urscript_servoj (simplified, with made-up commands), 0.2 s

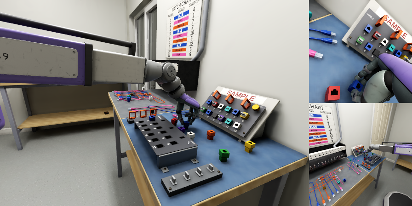R joints -21 83 128 -16 -49 27, 724 238 36, 0 0 -100, 100 2 0, 17, tips 15 31 122, 23 64 123, 6 63 123, -9 32 78, -19 33 70. Torso joints 692. Base. Camera 456 -275 285, 23 93 -29, 97 -24 2
servoj([-0.3706, 1.4474, 0.128, -0.2747, -0.8495, 0.4704])
rq_move(207)
set_thumb([0.015, 0.031, 0.122])
set_index([0.023, 0.064, 0.123])
set_middle([0.006, 0.063, 0.123])
set_ring([-0.009, 0.032, 0.078])
set_little([-0.019, 0.033, 0.070])
set_torso([0.692])
set_base([0.000, 0.000, 0.0000])

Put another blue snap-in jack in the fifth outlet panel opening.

servoj([-0.3708, 1.4481, 0.128, -0.2747, -0.8504, 0.4702])
rq_move(250)
set_thumb([0.015, 0.033, 0.122])
set_index([0.023, 0.061, 0.123])
set_middle([0.006, 0.061, 0.123])
set_ring([-0.008, 0.031, 0.078])
set_little([-0.018, 0.033, 0.071])
